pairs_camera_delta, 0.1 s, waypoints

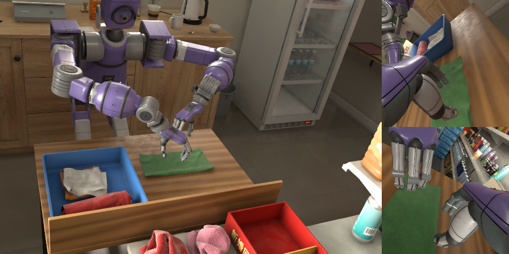R -62 102 1450, -10 85 52, 99 4 14, 50, tips 15 14 124, 21 79 125, 4 79 125, -13 80 121. L -32 32 1558, -9 92 38, 75 -19 64, 50, tips 15 -14 125, 21 -79 125, 4 -79 125, -13 -79 122. Base. Camera 927, 16 -84 -52

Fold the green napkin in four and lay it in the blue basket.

R: position x=+18 y=+14 z=+14 rotation rx=+1.2 ry=-8.6 rz=-4.0 grip=-1 ring ring_x=+0 ring_y=+0 ring_z=+0 | L: position x=-15 y=+9 z=-8 rotation rx=-2.0 ry=+9.2 rz=+2.8 grip=-1 thumb thumb_x=+0 thumb_y=+0 thumb_z=+0 index index_x=+0 index_y=+0 index_z=+0 middle middle_x=+0 middle_y=+0 middle_z=+0 ring ring_x=+0 ring_y=+1 ring_z=+0 | base forward=+0 left=-1 turn_left=+0.0
